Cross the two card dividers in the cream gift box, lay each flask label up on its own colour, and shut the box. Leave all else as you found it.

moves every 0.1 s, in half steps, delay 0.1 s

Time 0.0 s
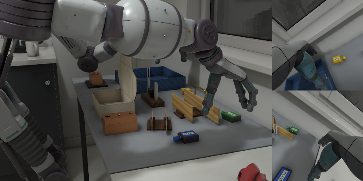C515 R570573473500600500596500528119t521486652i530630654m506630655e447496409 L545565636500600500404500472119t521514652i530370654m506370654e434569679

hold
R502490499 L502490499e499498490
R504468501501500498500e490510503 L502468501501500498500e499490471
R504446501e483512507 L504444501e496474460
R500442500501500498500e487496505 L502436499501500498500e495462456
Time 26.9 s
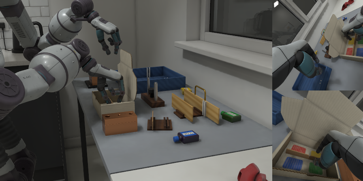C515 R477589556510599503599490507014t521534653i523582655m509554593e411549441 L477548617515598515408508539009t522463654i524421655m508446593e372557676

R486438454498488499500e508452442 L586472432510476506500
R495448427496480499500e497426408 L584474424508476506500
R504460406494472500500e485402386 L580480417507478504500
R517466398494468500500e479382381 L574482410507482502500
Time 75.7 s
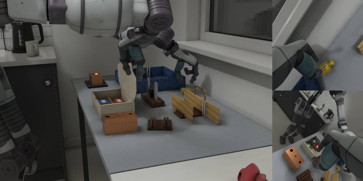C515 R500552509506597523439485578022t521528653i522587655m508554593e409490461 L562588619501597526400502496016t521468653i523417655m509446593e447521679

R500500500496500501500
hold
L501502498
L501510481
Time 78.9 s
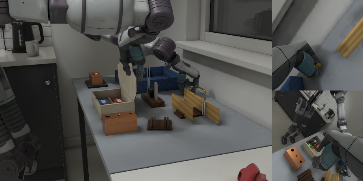C515 R499552508505598521439486578022t521528653i522587655m508554593e409490461 L562600609500597525400501496002t522459652i526427654m509446587e447524665

Lm500500496
hold
L500500500t506475491m500500496
L500486500
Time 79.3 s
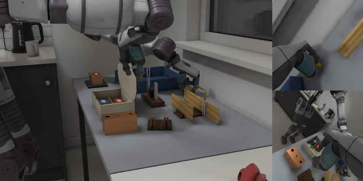C515 R499552508505598521439486578022t521528653i522587655m508554593e409490461 L562600609500597525400502496001t519458652i531429654m509446583e447524665

L500466500t508475491m500499497
L494440500e508482529
L482426501499500498500e507482542
L454422498497496497500t509475491m500499499e495496559
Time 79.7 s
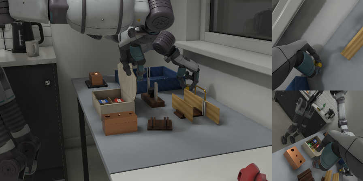C515 R500552508505598521439486578022t521528653i522587655m508554593e409490461 L561589609501597525400503496001t520458652i531428654m509445580e448521671

L427426496495494497500e483510569
L410430497495494497500e478514568
L408428497495492495500t510474491i498525489e479510561
L408430495495492497500e480508551
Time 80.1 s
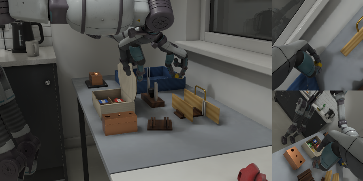C515 R500552509505598521439486578022t521528653i522587655m508554593e409490461 L544573608505598521401507491001t521458652i535429654m509444579e444524686

L405436494495492497500i494526488e482510542
L405436494497492497500t511476491i489526487e484508535
L403436494498494499500e485506529
L403438494498494499500t513476490i499526488e487506522
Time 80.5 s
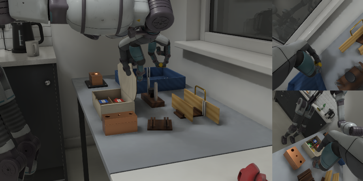C515 R500552508505598521439486578022t521528653i522587655m508554593e409490461 L524560607507598518401510486003t527459653i524428654m509444579e439526695

L401440493498494499500t506474489i504522491e490506515
L399446493498494499500t500474490e490508511
L399448491498494499500e491508504
L396454490498494501500t496475491i504522491e493510498
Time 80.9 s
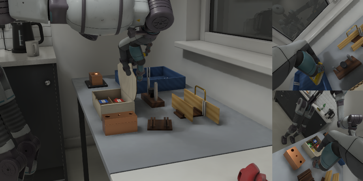C515 R499552508505598521439486578022t521528653i522587655m508554593e409490461 L503548605510598515402513482002t533459653i524428654m509444579e437528698

L398460490499496502500e506492500
L416472489t495475491e536438519
L440480491501498502500e557394528
L453486496e556388523
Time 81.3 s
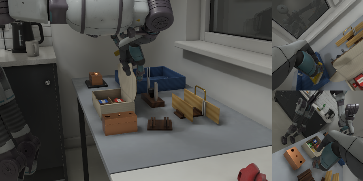C515 R499552508506598521439486578022t521528653i522587655m508554593e409490461 L486541603511598514403513480003t530459653i524428654m509444579e442517702

L453492496e547402513
L444492492e546400502
L421492483t497474490i504523491e552382484
L402500474499498504500e555376459
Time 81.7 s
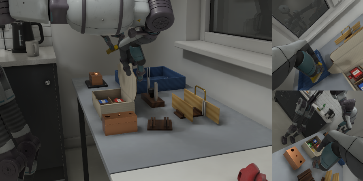C515 R500552509505598521439486578022t521528653i522587655m508554593e409490461 L473540601510598514403513480003t528459653i524427654m509444579e452495703

L399514460e553388428
L412530447500498500500e550414398
L438544427500496494500i505525490e543444371
L467554414499494490500e532464355
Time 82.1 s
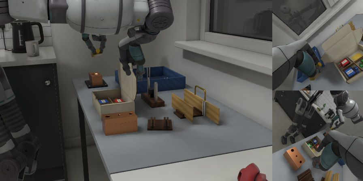C515 R499552509505598521439486578022t521528653i522587655m508554593e409490461 L455546591512598514404515478002t524458653i525427655m509444579e462477683

L500554405498494486500e522458347
L524550403497492482500i500526489e510474359
L539544405499490480500e499506378
L546544409499490480500t507477491e489532395
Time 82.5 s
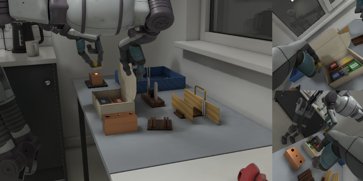C515 R499552508505598521439486578022t521528653i522587655m508554593e409490461 L459556571524596514408527472002t521458652i524427655m509444579e465473653

L553542412496490478500e483540405
L556544413496488476500e478542409
L558546414498488476500e474546408
L556546421498490478500e470552419
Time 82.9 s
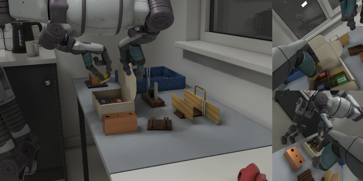C515 R500552509505598521439487578022t521528653i522587655m508554593e409490461 L471566552538591516416541464002t524458652i524427655m509444579e461482633

L544546441499492482500e473558443
L532538463499496488500e476552465
L516522483t502476491i505525489e486530487
hold
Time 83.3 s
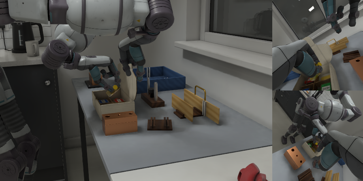C515 R500552508505598521439486578022t521528653i522587655m508554593e409490461 L479573543545588518422548460002t524458652i525427655m509444579e456491624

L499500502
hold
L500500500499500498500
hold
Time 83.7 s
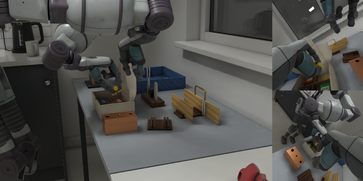C515 R499552508505598521439486578022t521528653i522587655m508554593e409490461 L479573543546587517422548460002t522458652i529427655m509444579e456492624

L507510504503492503500e497500490
L518520512506480507500t506476491i500525489e494500479
L527530516506476509500e490508476
L528538513506476509500e487520481
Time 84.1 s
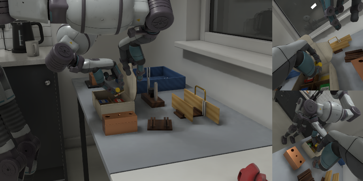C515 R499552509505598521439486578022t521528653i522587655m508554593e409490461 L482577546540588525425547453001t522457652i535429655m509444579e454493621

L526542512503484505500t507476491i494526488e485534491
L519544508e485548504
L512538505500500500500t509476491i497526488e485552512
L507534504i504523491e485552512
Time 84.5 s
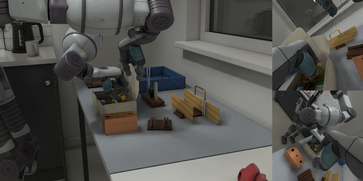C515 R500552508505598521439486578022t521528653i522587655m508554593e409490461 L486586547535589529427546449002t524459652i524427654m509444579e451501620

L503532503e487546512
L502528501e487536507
L502516499e491522504
L500506500
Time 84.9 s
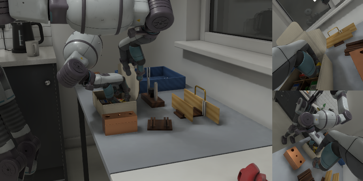C515 R500552508505598521439486578022t521528653i522587655m508554593e409490461 L487591548535589529427546449002t525458652i524427655m509444579e449509622

hold
Lt505475491i505524490
hold
hold
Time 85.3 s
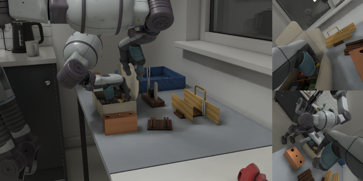C515 R499552509505598521439486578022t521528653i522587655m508554593e409490461 L487592548535589529427546449002t525458652i528427655m509444579e448509622

Lt503476491i500526488
L500500500500502500500
L501500502500506500500t505476491i504525490e504504514
L501502504500512500500e504508524
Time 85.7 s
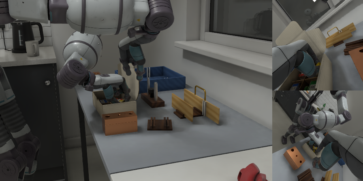C515 R499552508505598521439486578022t521528653i522587655m508554593e409490461 L487591548536589528426546450002t524458652i524427654m509444579e449509623

L502502506500514500500
L503500503500512500500e505508526
L503502503500512500500
L501504502500510500500e502512522
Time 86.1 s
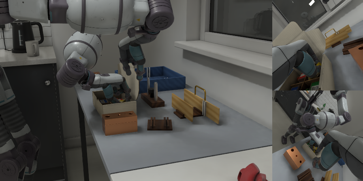C515 R499552509505598521439486578022t521528653i522587655m508554593e409490461 L487592549538589525422545458002t525458652i524426655m509444579e450511628

Lt503476491
hold
hold
hold
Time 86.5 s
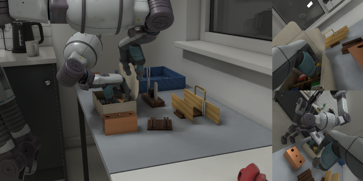C515 R499552508505598521439486578022t521528653i522587655m508554593e409490461 L487592549539589524421546459002t525458652i524426655m509444579e450512630

Lt501487496i503515495
Lt500499500i500501500
Lt500501500i500499500
hold
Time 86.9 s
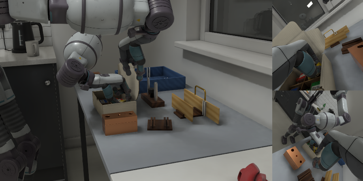C515 R499552508505598521439486578022t521528653i522587655m508554593e409490461 L487592549539589524421546459005t525459653i524424655m509444579e450512630

Lt500501499i500500499
hold
L498494501t499502500i500497500m500500502
L498482501t498502501m500499505e497512513
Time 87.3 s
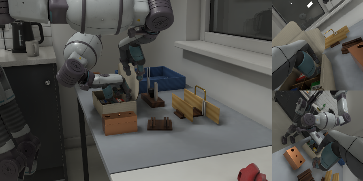C515 R499552508505598521439486578022t521528653i522587655m508554593e409490461 L487591549539589524421546459006t525460652i524424654m509444579e450512630

L496468499t497502501m500501506e495520520
L489458499m500501510e503500512
L484450494i499499500e522448490
L483450492t499500500m500500506e532410471
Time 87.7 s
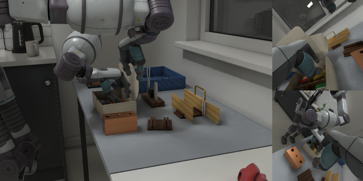C515 R499552509505598521439486578022t521528653i522587655m508554593e409490461 L485583548539589524421546459008t522463653i524422655m509445590e451509632

L486462493500500500500e523420471
L491482496e510460485
Le502490493
hold
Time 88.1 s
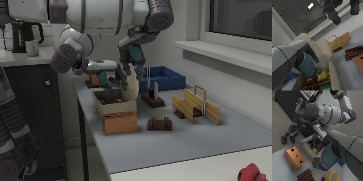C515 R499552508505598521439486578022t521528653i522587655m508554593e409490461 L483578547539589523421546459009t522463653i523421655m509445592e454499628

hold
L496496501499510502500e506504523
L490492503498522507500e510510547
L487490505496530507500e510512563
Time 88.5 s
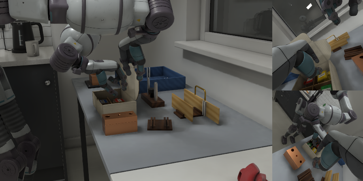C515 R499553508505598521439486578022t521528653i522587655m508554593e409490461 L482578547539590520417544465009t522463653i523421655m509445592e456500633

L487490507496532507500e510506568
L486492508496534509500e513494565
L485494504496536509500e518478559
L486492504498536509500
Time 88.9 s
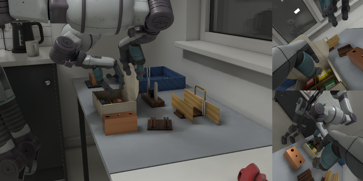C515 R499552509505598521439486578022t521528653i522587655m508554593e409490461 L479576548537593508408538486009t522463653i523421655m509445592e458499646

L486494504499536511500
L485494504499536511500
L485494506499534511500e514464552
L485492506499534511500e513460550
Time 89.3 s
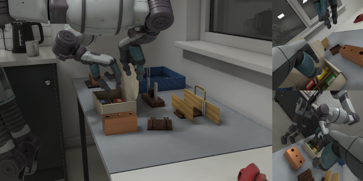C515 R499552508505598521439486578022t521528653i522587655m508554593e409490461 L476574548532595499406531510009t522463653i523421655m509445592e461492656

L485492504501536510500e511460549
L485494504501536510500e509462549
L485494506501534512500
L483494513503534512500
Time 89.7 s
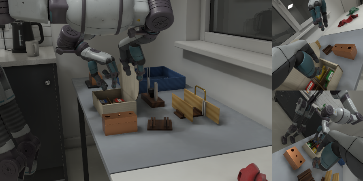C515 R499552508505598521439486578022t521528653i522587655m508554593e409490461 L472573549524597493409525534009t522463653i523421655m509445592e463484666

L481496522503536510500e502460555
L480496534503536510500e500454562
L481498544505536511500e497454567
L484500550505534511500e494454566
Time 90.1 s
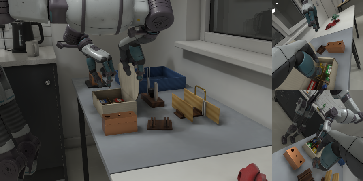C515 R499552508505598521439486578022t521528653i522587655m508554593e409490461 L467572555515598491420518557009t522463653i523421655m509445592e463475678

L486500549504534509500e495450559
L486502549506534509500
L486504547509536510500
L487504547508536508500
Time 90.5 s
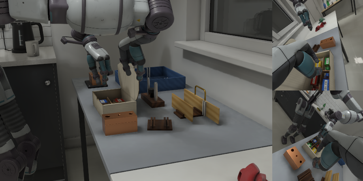C515 R499552509505598521439486578022t521528653i522587655m508554593e409490461 L463573565508599493437510577009t522463653i523421655m509445592e462464689

L487506547508534508500
L486512547508534508500e496434509
L487514547508534508500
L491522537508528506500
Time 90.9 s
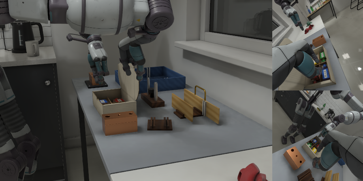C515 R499552509505598521439486578022t521528653i522587655m508554593e409490461 L460574575502600497458503591009t522463653i523421655m509445592e461452693

L493530529507520504500
L498524517505512503500
L502508506
hold
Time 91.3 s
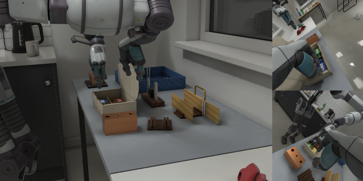C515 R500552508505598521439486578022t521528653i522587655m508554593e409490461 L459579580500600500467500594009t522463653i523421655m509445592e461449691

hold
hold
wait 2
L500502500
hold
